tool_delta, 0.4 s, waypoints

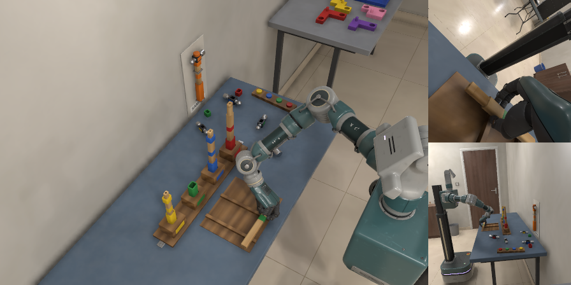R 133 1273 789, -14 97 -20, 84 1 -54, 19, tips 16 31 123, 23 65 125, 6 65 125, -10 40 59, -21 39 53. Base. Camera 1304, -3 74 67, 100 4 0

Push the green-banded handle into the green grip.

R494489461498509489486t502523491i499487496m499489495r500501499l500500499 B501501500
